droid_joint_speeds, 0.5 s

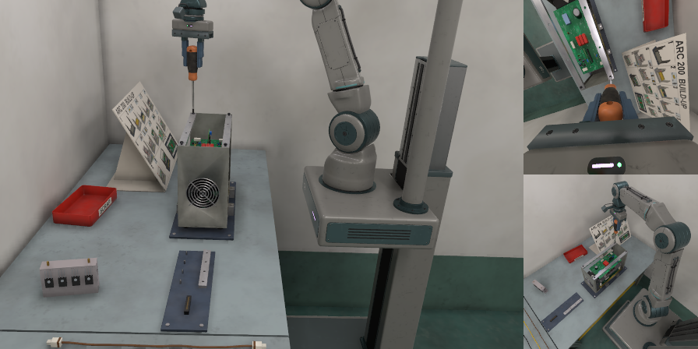R joints 37 18 21 79 -6 84 -92, 521 -185 405, 0 0 -100, 97 -26 0, 31. Torso joints 505. Base. Camera 388 1250 639, -6 -92 -38, -100 4 6

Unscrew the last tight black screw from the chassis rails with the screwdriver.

[0.04, -0.01, 0.05, 0.02, -0.01, -0.02, -0.40, 0.80, 0.000, 0.000, 0.000, 0.000]
